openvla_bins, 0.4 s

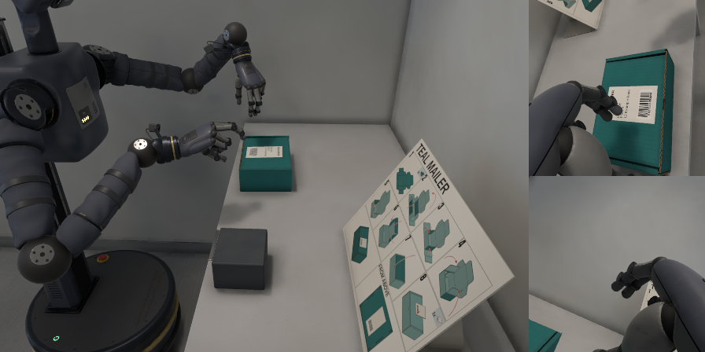R -87 -78 1004, 76 31 56, 59 -69 -42, 70, tips 15 4 124, 24 89 125, 6 89 125, -10 40 66, -22 39 60. L -59 -223 1227, -7 80 60, -55 -53 64, 70, tips 15 -5 124, 24 -89 125, 7 -90 125, -10 -40 66, -21 -39 60. Base. Camera 1380, -1 -86 -51

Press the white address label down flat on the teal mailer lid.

done
